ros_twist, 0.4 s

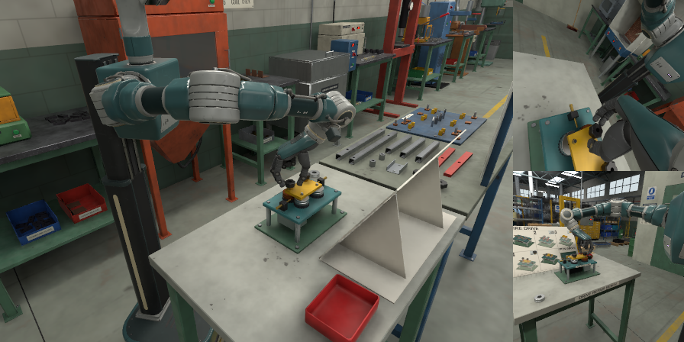R 507 -116 144, -1 0 -100, -99 -14 1, 31, tips 15 24 124, 24 70 125, 6 70 125, -10 42 57, -22 41 51. Base. Camera 585 -860 566, -20 86 -46, 98 21 -3

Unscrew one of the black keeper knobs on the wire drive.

twist: {linear: {x: 0.000, y: 0.002, z: 0.002}, angular: {x: -0.02, y: 0.01, z: -2.08}}
gripper: {position: 0.036}
thumb: {thumb_x: 0.000, thumb_y: 0.000, thumb_z: 0.000}
index: {index_x: 0.000, index_y: 0.000, index_z: 0.000}
middle: {middle_x: 0.000, middle_y: 0.000, middle_z: 0.000}
ring: {ring_x: 0.000, ring_y: -0.001, ring_z: 0.009}
little: {little_x: 0.000, little_y: -0.001, little_z: 0.010}
cmd_vel: {linear: {x: 0.000, y: 0.000}, angular: {z: 0.000}}
